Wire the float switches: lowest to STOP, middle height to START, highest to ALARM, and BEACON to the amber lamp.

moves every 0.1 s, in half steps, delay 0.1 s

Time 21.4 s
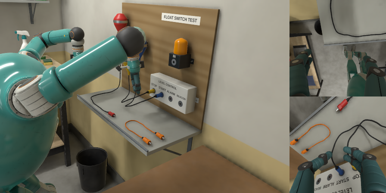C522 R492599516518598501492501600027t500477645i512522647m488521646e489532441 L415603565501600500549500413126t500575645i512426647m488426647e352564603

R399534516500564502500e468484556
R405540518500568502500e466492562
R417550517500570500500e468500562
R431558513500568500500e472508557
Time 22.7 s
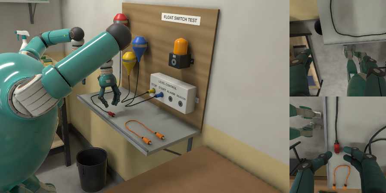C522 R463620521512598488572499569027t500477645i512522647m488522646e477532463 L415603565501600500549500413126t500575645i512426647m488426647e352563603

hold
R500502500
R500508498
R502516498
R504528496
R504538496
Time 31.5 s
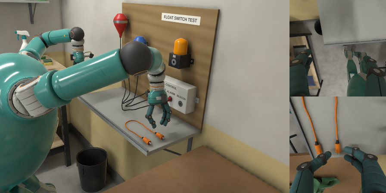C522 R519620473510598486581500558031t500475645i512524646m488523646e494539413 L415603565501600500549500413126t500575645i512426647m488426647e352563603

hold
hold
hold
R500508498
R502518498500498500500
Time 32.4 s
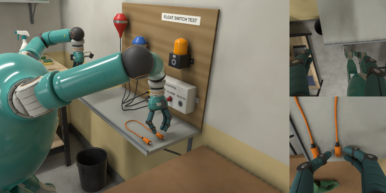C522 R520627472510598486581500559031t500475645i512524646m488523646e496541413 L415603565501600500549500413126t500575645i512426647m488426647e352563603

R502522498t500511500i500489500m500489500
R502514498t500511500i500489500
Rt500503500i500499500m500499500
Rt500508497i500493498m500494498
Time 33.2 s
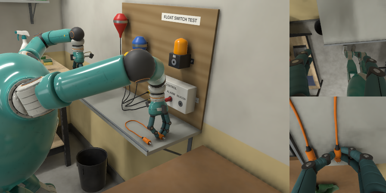C522 R521631472511598486580500560011t500487644i512514646m488514645e497544414 L415603565501600500549500413126t500575645i512426647m488426647e352563603

Rt500529483
Rm500475488
hold
R500500500
R498486500500498500500
R498468502500494500500
R498440504502484498500e486472485
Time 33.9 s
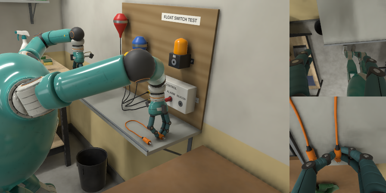C522 R520630472511598486580500560010t500487644i512514646m488514645e497544413 L415603565501600500549500413126t500575645i512426647m488426647e352564603

R499418506504474498500e480460478
R497404508506466495500
R493398513506458495500
R494396517506454495500
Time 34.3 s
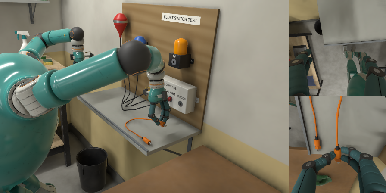C522 R520617473514598490571497571010t500487644i512514646m488514645e493537409 L415603565501600500549500413126t500575645i512426647m488426647e352563603

R492396521506452497500
R493398525508450497500e481472488
R493400529508448497500
R493400533510444497500
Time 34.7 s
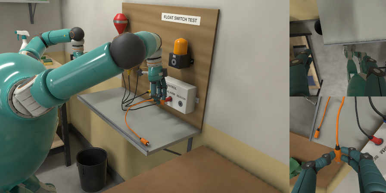C522 R518592477519598502538491592010t500487644i512514646m488514645e489531404 L415603565501600500549500413126t500575645i512426647m488426647e352563603

R494404537510440499500
R496410541510436499500
R500416542510432501500e498490522
R506430542512430503500e503494530
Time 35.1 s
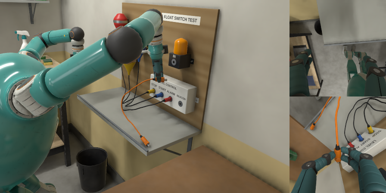C522 R517571485516597517495484599010t500487644i512514646m488514645e487528405 L415603565501600500549500413126t500575645i512426647m488426647e352563603

R512444541512432503500e508502537
R520466534508444503500e512510541
R521480528506458501500e510508539
R518492520504476500500
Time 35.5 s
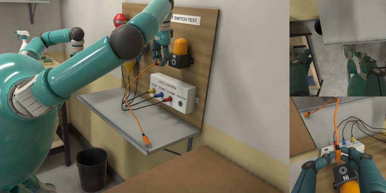C522 R519559494503596529451476584010t500487644i512514646m488514645e489528413 L415603565501600500549500413126t500575645i512426647m488426647e352563603

R511498511502490500500
R507500505
hold
R502500500
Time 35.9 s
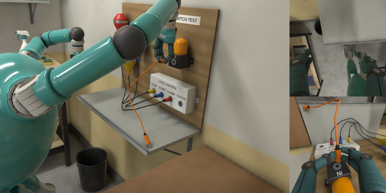C522 R521558497499595531442474577010t500487644i512514646m488514645e490529417 L415603565501600500549500413126t500575645i512426647m488426647e352563603

hold
Rt500528484i500473487
hold
hold
R506504503
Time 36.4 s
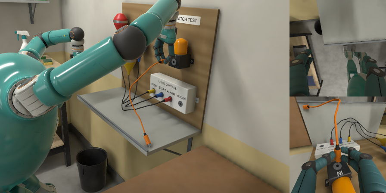C522 R522558497499595531442474577010t500487644i512514646m488514645e490529417 L415603565501600500549500413126t500575645i512426647m488426647e352563603

R511508505
R515510507500498500500
R515510507
R515506509
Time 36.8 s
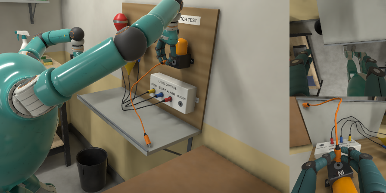C522 R524559498499595531442474577010t500487644i512514646m488514645e490530419 L415603565501600500549500413126t500575645i512426647m488426647e352563603

R515502510
R513500511
R511500511
R511500509
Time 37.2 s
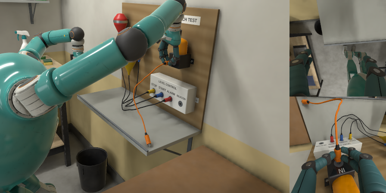C522 R527560500499595531442474577010t500487644i512514646m488514645e491531422 L415603565501600500549500413126t500575645i512426647m488426647e352563603

R513500509
R515502510
R517502512
R522502516
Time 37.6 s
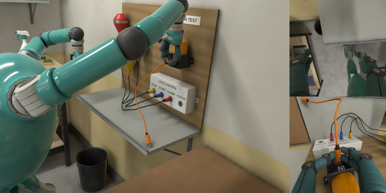C522 R529560502498595531441474577010t500487644i512514646m488513645e491532426 L415603565501600500549500413126t500575645i512426647m488426647e352563603

R524504516
R519502512t500529482i500475487
hold
R511502505
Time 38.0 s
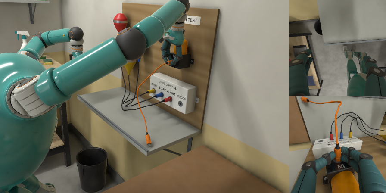C522 R530560502498595530441474577010t500487644i512514646m488513645e491532429 L414603565501600500549500413126t500575645i512426647m488426647e352563603

R502502500
R498500496e498492482
R495500494e497492486
hold
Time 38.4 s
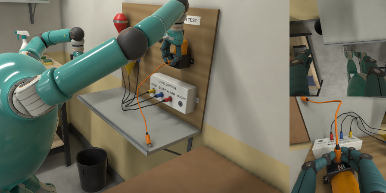C522 R529560502499595531442474577010t500487643i512514646m488513645e491531427 L415603565501600500549500413126t500575645i512426647m488426647e352563603

R496500496
hold
hold
R498500498t500523488i500480491m500482492
R502500500t500508497i500493498m500494498
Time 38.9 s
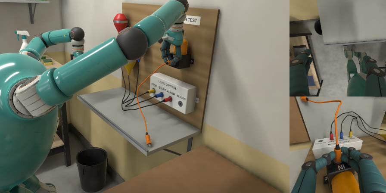C522 R529560502499595531442474577010t500487643i512514646m488513645e491531426 L415603565501600500549500413126t500575645i512426647m488426647e352564603

Rt500499500i500501500m500501500
R500498500t500498500i500502500m500502500
R497492494t500497500i500503500m500503500
R493484487500502500500t500497500i500503500m500503500
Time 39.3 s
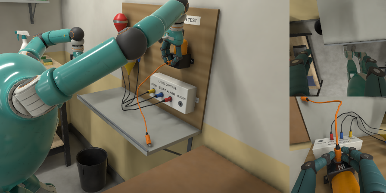C522 R529560502499595531442474577013t500485644i512516647m488515646e491531427 L415603565501600500549500413126t500575645i512426647m488426647e352564603

R481476472496508502500
R470478459493520507500t500496500i500504499m500504500
R460494444489538511500t500493501i500506500m500506501
R457516432486552516500t500493501e489490429
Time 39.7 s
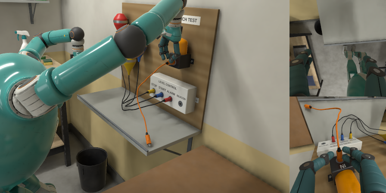C522 R527556498499596529445475580019t500482644i512519647m488518646e489529422 L415603565501600500549500413126t500575645i512426647m488426647e352564603

R458538424486560520500m500504500e488494423
R464554421486562524500t500497501
R470566421489562525500m500502500
R474572422491560525500
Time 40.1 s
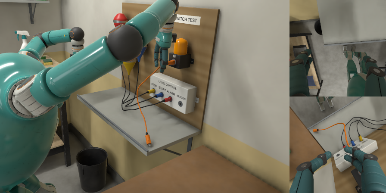C522 R517563481496598520489480597032t500475645i512524647m488524646e487528405 L415603565501600500549500413126t500575645i512426647m488426647e352563603

R478578426495558525500
R482582427496556524500
R485586431500556524500e480536424
R487588437502556524500
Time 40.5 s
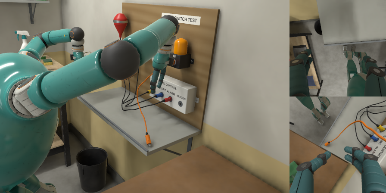C522 R512579464487597519534486593033t500474646i512524647m488525647e486536388 L415603565501600500549500413126t500575645i512426647m488426647e352563603

R490592443504560524500
R495596448508564523500
R498592462512564523500
R500586476514564523500
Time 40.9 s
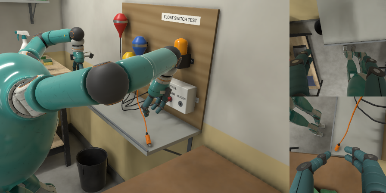C522 R510599452481593530573493568033t500474646i512524647m488525647e480545372 L415603565501600500549500413126t500575645i512426647m488426647e352563603

R501574494512554519500
R503558506509540513500
R501536510507522505500
R501520506
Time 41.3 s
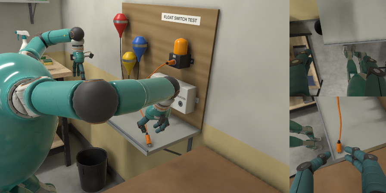C522 R510615450484587546594500534033t500474646i512525647m488525647e475551365 L415603565501600500549500413126t500575645i512426647m488426647e352563603

R500508504502502500500
R500504502
hold
hold
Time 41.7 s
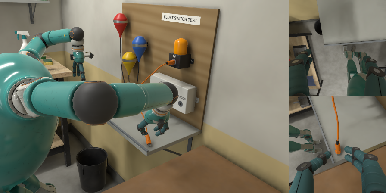C522 R510618452485586548595500530033t500474646i512525647m488525647e475552365 L415603565501600500549500413126t500575645i512426647m488426647e352563603

hold
R498506504
R497516508
R495528513498498500500
R496534517
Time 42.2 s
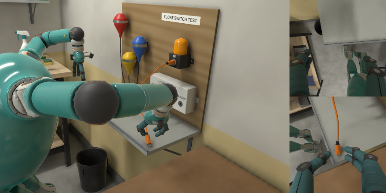C522 R510620452485586548595500530033t500474646i512525647m488525647e476552365 L415603565501600500549500413126t500575645i512426647m488426647e352563603

R494534519
R496530517e514496517
R497522510
R499510506
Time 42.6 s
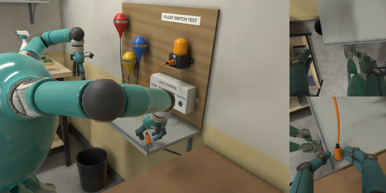C522 R509627456484587547595500531033t500474646i512525647m488525647e480551369 L415603565501600500549500413126t500575645i512426647m488426647e352563603

R498504502
R500502500
hold
Rt500505500i500496500m500496500
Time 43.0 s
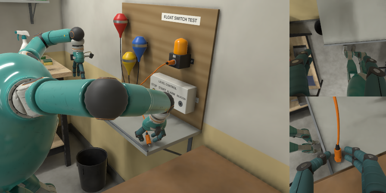C522 R508628457484587547595500531033t500474646i512525647m488525647e480551370 L415603565501600500549500413126t500575645i512426647m488426647e352563603

Rt500512500i500488500m500488500
Rt500512500i500488500
Rt500503500i500498500m500498500
Rt500509496i500493497m500493497
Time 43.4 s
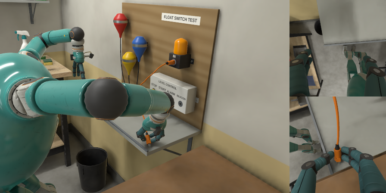C522 R508628457485587547595500531015t500484646i512516647m488516647e480551370 L415603565501600500549500413126t500575645i512426647m488426647e352563603

Rt500522489i500484493m500484493
Rt500532481i500474488m500474488
Rt500531481i500474487m500474488
Ri500473487
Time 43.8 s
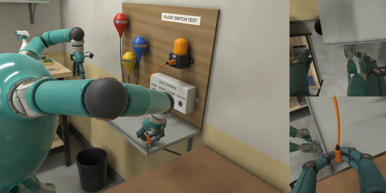C522 R508628457485587547595500531011t500487644i512515646m488515646e480551370 L415603565501600500549500413126t500575645i512426647m488426647e352563603

hold
Rt500529482
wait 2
R500490502498494498500
R502478504496484496500
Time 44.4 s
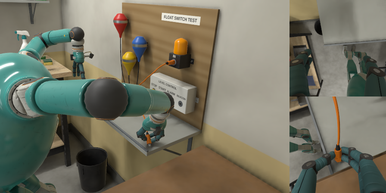C522 R508628457485587547595500531011t500487644i512515646m488515646e480551370 L415603565501600500549500413126t500575645i512426647m488426647e352563603

R507464509489470495500
R510454517485456493500
R513452525483442488500
R517454530480434486500e538470578
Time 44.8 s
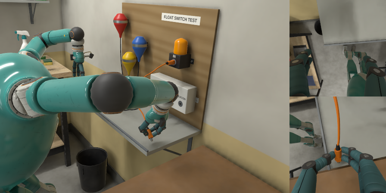C522 R509623458480590540589499546011t500487644i512515646m488515646e484549375 L415603565501600500549500413126t500575645i512426647m488426647e352563603

R520460536482432482500e535468585
R522466540484432480500e529472583
R524472542488432479500e525480582
R529474545492432477500e518482575
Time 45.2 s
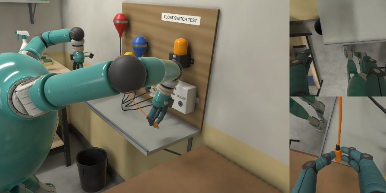C522 R514613465479597514552499585011t500487644i512515646m488515646e491543392 L415603565501600500549500413126t500575645i512426647m488426647e352563603

R529480545493432475500
R529484545495434474500
R529490543500434476500
R530492539504432476500e503496528
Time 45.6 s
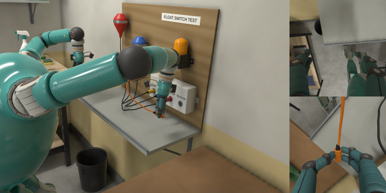C522 R520608474493600501504500600011t500487644i512515646m488515646e494540407 L415603565501600500549500413126t500575645i512426647m488426647e352563603

R530494535505432475500e502498516
R528496533508438477500e500500504
R527498529508450483500
R525502524507462487500
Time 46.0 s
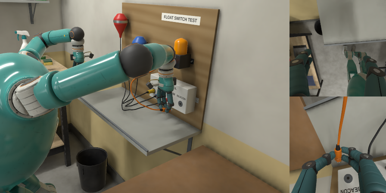C522 R526607482508600503461500592011t500487644i512515646m488515646e495540411 L415603565501600500549500413126t500575645i512426647m488426647e352563603

R520502516505478493500
R513500509504490498500
hold
R502500502
